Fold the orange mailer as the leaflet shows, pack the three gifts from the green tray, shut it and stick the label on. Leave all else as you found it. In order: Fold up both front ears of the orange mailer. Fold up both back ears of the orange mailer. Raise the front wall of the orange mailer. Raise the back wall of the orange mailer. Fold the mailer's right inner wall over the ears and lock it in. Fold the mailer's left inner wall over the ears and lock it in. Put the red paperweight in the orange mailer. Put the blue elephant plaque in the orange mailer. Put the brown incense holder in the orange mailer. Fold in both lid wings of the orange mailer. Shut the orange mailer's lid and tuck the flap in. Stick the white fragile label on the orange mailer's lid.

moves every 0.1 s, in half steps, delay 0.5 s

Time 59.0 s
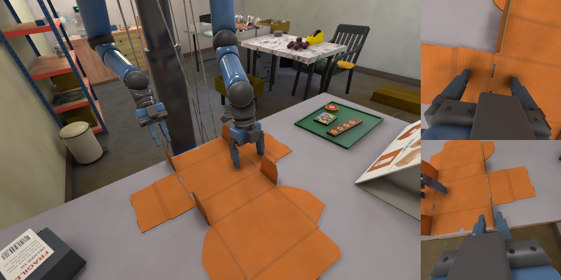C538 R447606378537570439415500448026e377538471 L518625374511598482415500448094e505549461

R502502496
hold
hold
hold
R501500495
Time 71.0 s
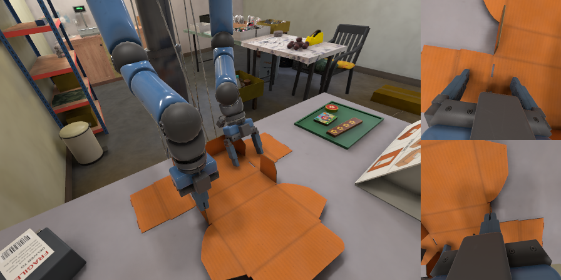C538 R482610321508599487415500448002e435540392 L518624374527586457415500448094e502553476

R488498519471500482500
R488500519471500482500
R487502522471500482500
R485504525471500482500
R482508529475500485500
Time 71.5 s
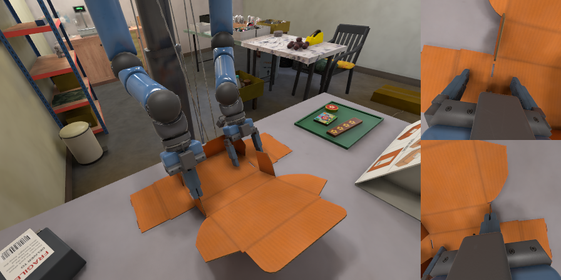C538 R478606326525588459415500448002e421551415 L518624374526586457415500448094e502553476

R477516537486498492500
R473526544496498498500
R472538547
R474548546
R480548537508500505508
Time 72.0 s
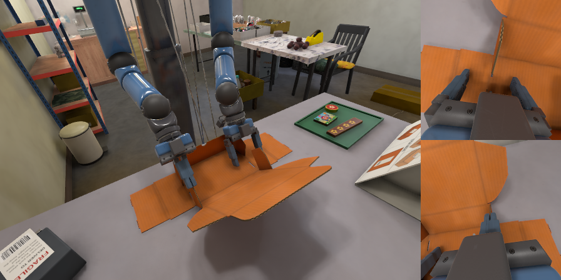C538 R475605332539565435414500448002e409553434 L518624374526586456415500448094e502553476

R486546527
R491536517
R497526506510498506500
hold
hold
